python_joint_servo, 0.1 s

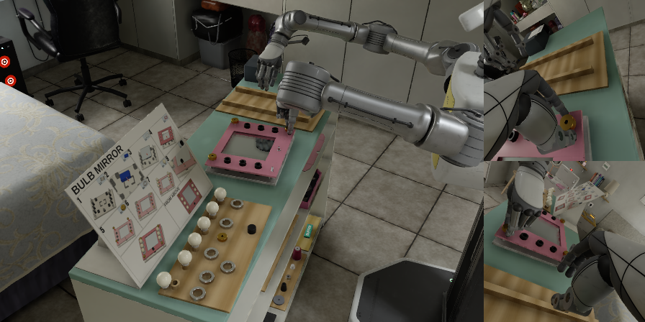R joints 61 58 -40 84 110 -71 -43, 715 -247 948, 5 17 -98, 25 95 18, 36, tips 14 25 134, 26 77 135, 7 77 135, -11 43 72. L joints 103 36 -110 110 62 -24 53, 590 -96 879, -1 0 -100, -45 90 1, 14, tips 15 -29 134, 17 -69 135, 7 -49 67, -11 -46 60. Torso joints 629. Base. Camera 242 1255 1740, 29 -76 -59, -93 -36 -1
right.servo_j([1.069, 1.007, -0.701, 1.468, 1.914, -1.232, -0.751])
right.gripper.move(0.036)
right.move_thumb(0.014, 0.025, 0.134)
right.move_index(0.026, 0.077, 0.135)
right.move_middle(0.007, 0.077, 0.135)
right.move_ring(-0.011, 0.043, 0.072)
left.servo_j([1.805, 0.623, -1.913, 1.914, 1.083, -0.423, 0.928])
left.gripper.move(0.014)
left.move_thumb(0.015, -0.029, 0.134)
left.move_index(0.017, -0.069, 0.135)
left.move_middle(0.007, -0.049, 0.067)
left.move_ring(-0.011, -0.046, 0.060)
torso.move(0.629)
base.move(0.000, 0.000, 0.000)

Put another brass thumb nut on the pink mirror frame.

right.servo_j([1.069, 1.008, -0.701, 1.471, 1.914, -1.231, -0.749])
right.move_middle(0.007, 0.077, 0.136)
right.move_ring(-0.010, 0.043, 0.072)
left.servo_j([1.822, 0.647, -1.898, 1.938, 1.085, -0.444, 0.950])
left.gripper.move(0.015)
left.move_index(0.017, -0.070, 0.135)
